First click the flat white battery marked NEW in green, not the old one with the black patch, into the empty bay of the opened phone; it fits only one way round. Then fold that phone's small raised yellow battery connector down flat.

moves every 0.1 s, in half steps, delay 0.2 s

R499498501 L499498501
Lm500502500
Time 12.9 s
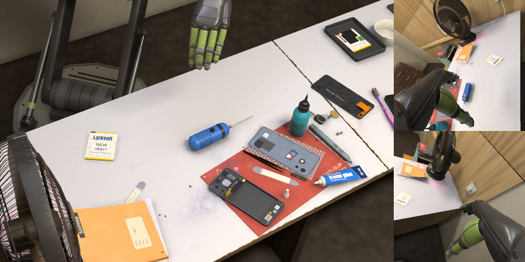C548 R405688508500600500476500403096t515488623i521606624m504606625r487607622l472604602e336652548 L515712500500600501524499597096t515512623i521394624m504394625r487393622l472396602e544712575

Li498500500m500519499r500511501l500502501
R498498504 Li496500500m500544485r500542494l502524507
Li495500500m502554462r502563467l506554496
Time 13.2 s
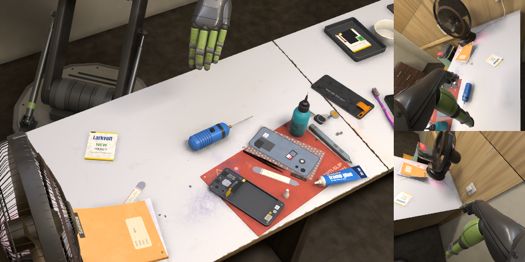C548 R405688508500600500476500403096t515488623i521606624m504606625r487607622l472604602e336652548 L515712500500600501524499597096t515512623i521394624m504396625r487394622l472396602e544712575

Lm502540457r503549448l507560468
Li498500500m502516470l505537455
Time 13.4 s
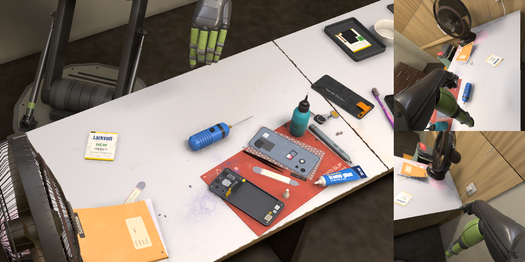C548 R405688508500600500476500403096t515488623i521606624m504606625r487607622l472604602e336652548 L515712500500600501523499597085t515512623i518395624m504429616r487425619l473412608e544712575

Lr501503481l501510466
Lm500501494l500500486
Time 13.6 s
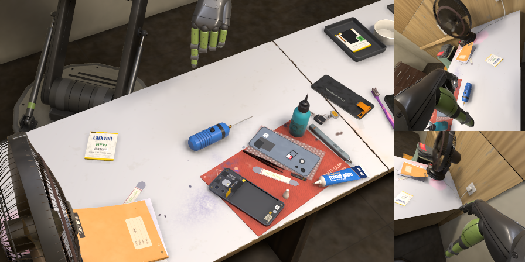C548 R405688508500600500476500403096t515488623i521606624m504606625r487607622l472604602e336652548 L515712500500600501523499597072t515512623i516396624m506455585r490460580l478459585e544712575

Lt500499500i500501500m500500496r500500495l500499494
L492500500499508499500t500488501i500511501m500500497
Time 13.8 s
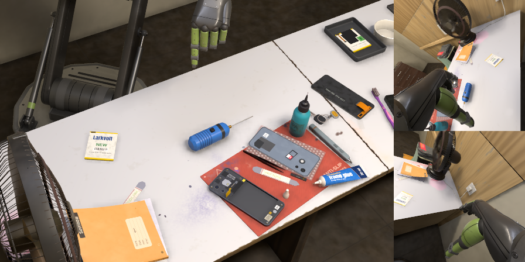C548 R405688508500600500476500403096t515488623i521606624m504606625r487607622l472604602e336652548 L515712500500600501523499597072t515512623i515395624m506456578r490460571l478462564e544712575

L483504496497518494500t500485501i500513501
L474510489496532487500t500494501i500506501m500500499
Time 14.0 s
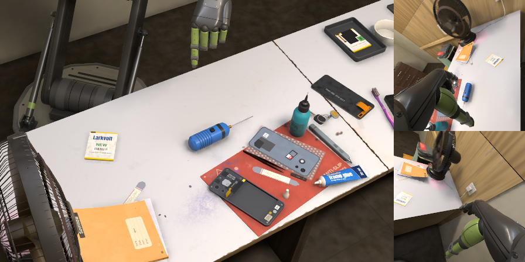C548 R405688508500600500476500403096t515488623i521606624m504606625r487607622l472604602e336652548 L515713500500600501524499597070t515511623i515396624m506456575r490460568l478461561e544712575

L462516483494544484500t500491501i500509501m500500497r500500498l500499498
L457518480491552484500t500497500i500504500m500500499r500499500l501500500
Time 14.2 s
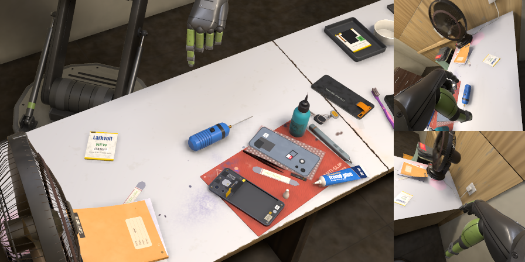C548 R405688508500600500476500403096t515488623i521606624m504606625r487607622l472604602e336652548 L513714499503600499533500595053t515500624i515406625m506456575r490460566l479461560e544712575

L454520480488556484500t500492500i500507500m500500499r500499499l501500499
L453522478486556485500t500500499i500499499m500500502r500500501l500500501
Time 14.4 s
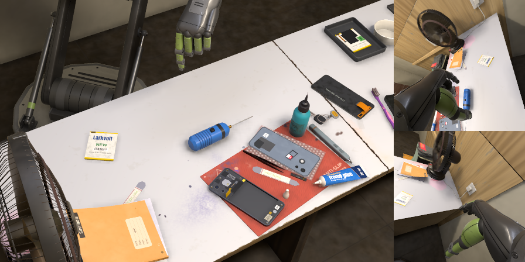C548 R405688508500600500476500403096t515488623i521606624m504606625r487607622l472604602e336652548 L509716497509600496549499587049t515497625i515410626m506456573r490460565l478461559e545710574

L451524477485556487500
L447526475484556488500m500500501
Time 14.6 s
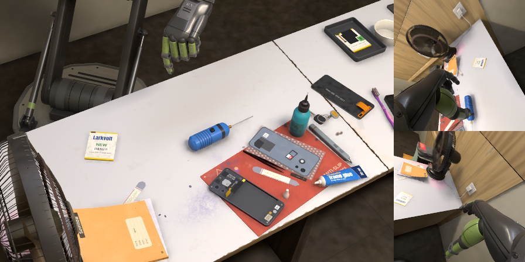C548 R405688508500600500476500403096t515488623i521606624m504606625r487607622l472604602e336652548 L504718494513599489567499574044t515494625i515413626m506456573r490459565l479461559e545708572

L443528474482556489500
L435532468482554492500
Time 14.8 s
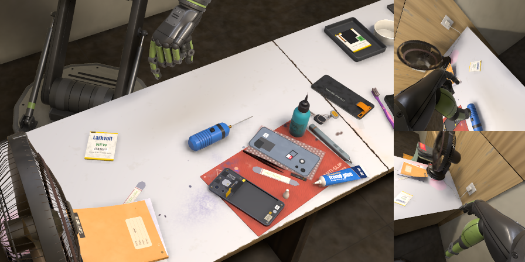C548 R405688508500600500476500403096t515488623i521606624m504606625r487607622l472604602e336652548 L499721491515597481581499558047t515495624i515411625m506456574r490460566l479461560e545706570

L428538460482550495500e475520455
L424542459485540498500e460544447
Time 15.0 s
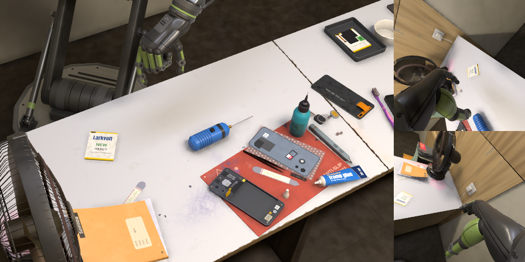C548 R405688508500600500476500403096t515488623i521606624m504606625r487607622l472604602e336652548 L492725487513595472592499540048t515496624i515410625m506456574r490460566l478461560e545705568

L420544457489528500500
L424548459492520500500
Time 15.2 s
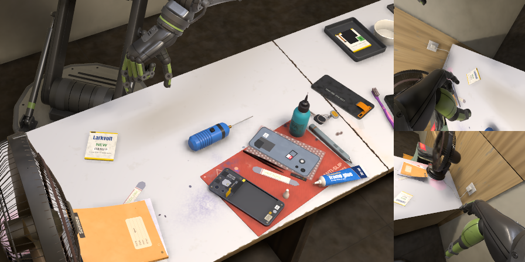C548 R405688508500600500476500403096t515488623i521606624m504606625r487607622l472604602e336652548 L484729482509593464597499523048t515496624i515410625m506456574r490460566l478461560e543706563

L431550463493518498500
L443552471494518500500
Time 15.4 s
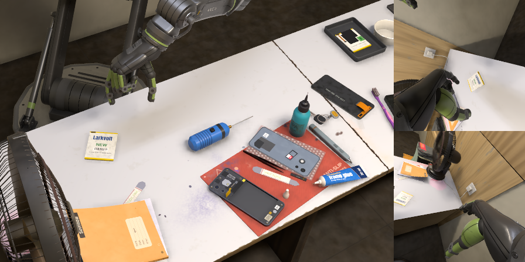C548 R405688508500600500476500403096t515488623i521606624m504606625r487607622l472604602e336652548 L475735477506591460599500514048t515496624i515410625m506456574r490460566l478461560e537712557

L457548477493518501500
L470538485493514501500
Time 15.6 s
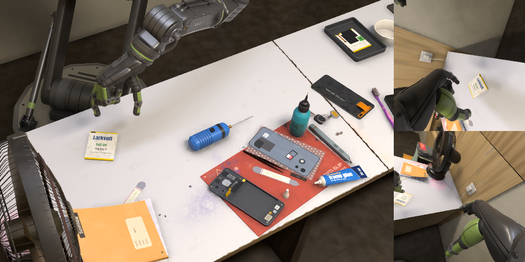C548 R405688508500600500476500403096t515488623i521606624m504606625r487607622l472604602e336652548 L468741473503591458600499507048t515496624i515410625m506456574r490460566l478461560e531717552

L479528492494510500500
L489516497497506500500
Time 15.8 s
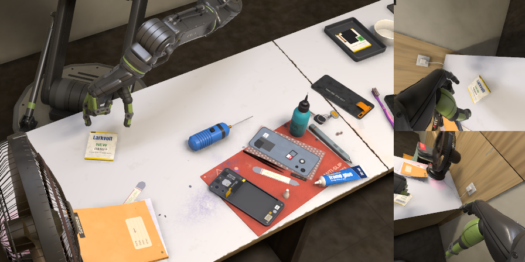C548 R405688508500600500476500403096t515488623i521606624m504606625r487607622l472604602e336652548 L464746471500590455600500500048t515496624i515410625m506456574r490460566l478461560e527720549

hold
hold
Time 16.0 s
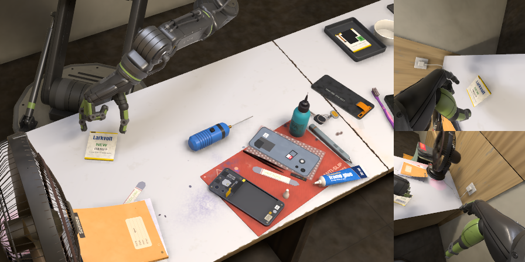C548 R405688508500600500476500403096t515488623i521606624m504606625r487607622l472604602e336652548 L462749470499589454600500497048t515496624i515410625m506456574r490460566l478461560e525722549

hold
hold
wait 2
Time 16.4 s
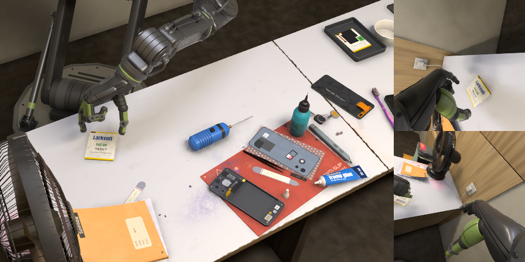C548 R405688508500600500476500403096t515488623i521606624m504606625r487607622l472604602e336652548 L462749469498589454600500497048t515496624i515410625m506456574r490460566l478461560e525722549

L498496504
L498494504
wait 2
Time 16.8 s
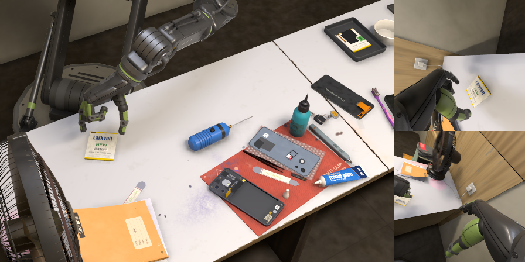C548 R405688508500600500476500403096t515488623i521606624m504606625r487607622l472604602e336652548 L462749470498589454600500497048t515496624i515410625m506456574r490460566l478461560e525722549

L498500504
L495518507
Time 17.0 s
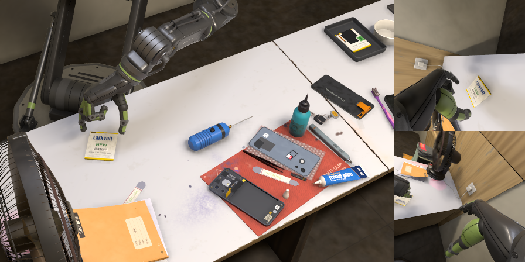C548 R405688508500600500476500403096t515488623i521606624m504606625r487607622l472604602e336652548 L462749470498589454600500497048t515496624i515410625m506456574r490460566l478461560e525722549

L494538511500502500500
L492546512
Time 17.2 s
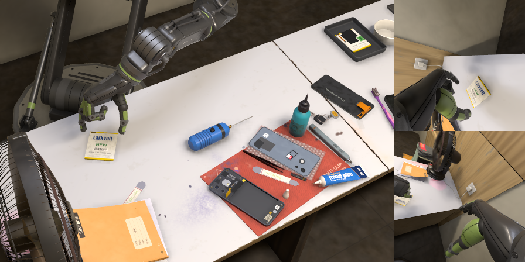C548 R405688508500600500476500403096t515488623i521606624m504606625r487607622l472604602e336652548 L462750470498589454600500497048t515496624i515410625m506456574r490460566l478461560e525722549

L494544511
L497532508
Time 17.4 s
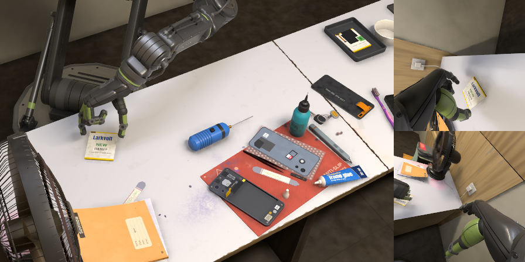C548 R405688508500600500476500403096t515488623i521606624m504606625r487607622l472604602e336652548 L461755471498589454600500496048t515496624i515410625m506456574r490460566l478461560e525724550

L498520504
L499514501
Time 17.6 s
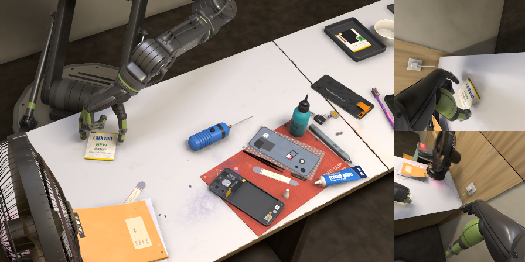C548 R405688508500600500476500403096t515488623i521606624m504606625r487607622l472604602e336652548 L461760472498589454600500496048t515496624i515410625m506456574r490460566l478461560e524725552

L499510501
L499504501
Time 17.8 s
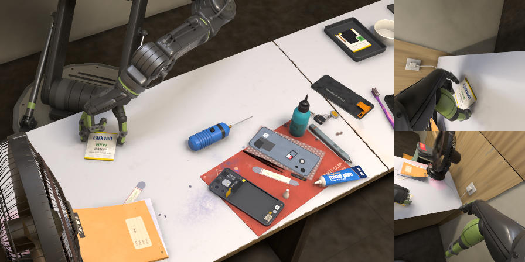C548 R405688508500600500476500403096t515488623i521606624m504606625r487607622l472604602e336652548 L461762472498589454600500496048t515496624i515410625m506456574r490460566l478461560e524726553

hold
hold
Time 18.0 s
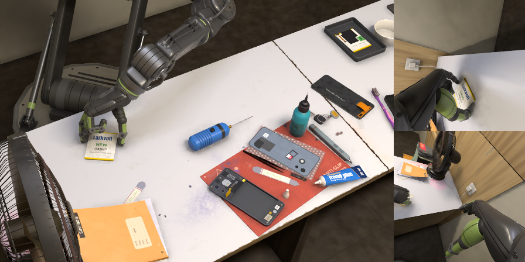C548 R405688508500600500476500403096t515488623i521606624m504606625r487607622l472604602e336652548 L460762472498589454600500496048t515496624i515411625m506456574r490460566l478461560e524727553

L500506500t500499499i500503496
L500510497t500495492i500505492
L500512497t501495493i500505492
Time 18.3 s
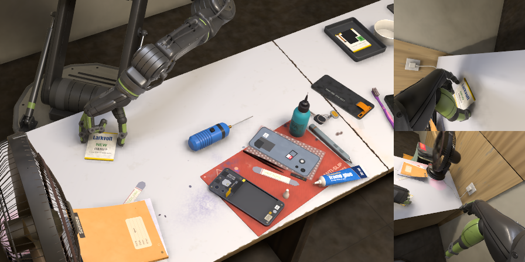C548 R405688508500600500476500403096t515488623i521606624m504606625r487607622l472604602e336652548 L460762472498589454600501496048t515496624i515411625m506456574r490460566l478461560e524727553

L497512497t502495493i500504492
L497512497t502494491i500504492
